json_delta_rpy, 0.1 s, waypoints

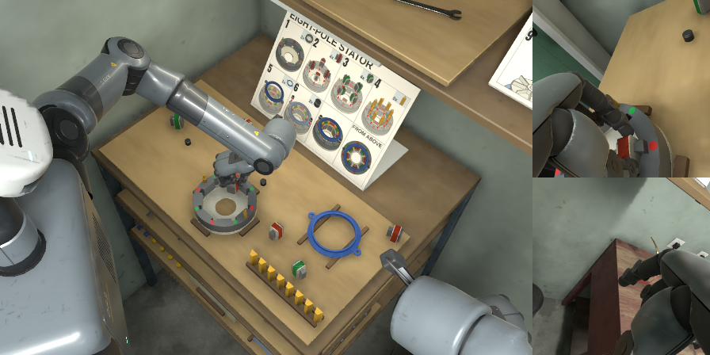R 555 -243 494, 0 0 -100, 100 0 0, 71, tips 17 -13 122, 29 105 124, 6 44 75, -13 40 67. L 398 380 71, -3 1 -100, 93 -37 -4, 12, tips 15 -26 124, 25 -64 126, 6 -45 64, -14 -42 56. Base. Camera 240 -393 1200, 17 55 -82, 95 -31 -1

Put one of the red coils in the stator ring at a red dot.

{"right": {"position": {"x": 0.0, "y": 0.4, "z": -0.7}, "thumb": {"thumb_x": 0.0, "thumb_y": 0.3, "thumb_z": 0.1}, "index": {"index_x": 0.1, "index_y": 1.1, "index_z": 0.0}, "middle": {"middle_x": 0.0, "middle_y": 0.0, "middle_z": -0.1}, "ring": {"ring_x": -0.1, "ring_y": -0.1, "ring_z": 0.3}}, "left": {"position": {"x": 0.5, "y": -0.3, "z": 12.3}, "grip": 0.16, "thumb": {"thumb_x": 0.2, "thumb_y": 2.4, "thumb_z": 0.0}, "index": {"index_x": 0.0, "index_y": -3.3, "index_z": -0.4}, "middle": {"middle_x": 0.0, "middle_y": -0.1, "middle_z": 0.0}, "ring": {"ring_x": 0.1, "ring_y": 0.0, "ring_z": -0.1}}}
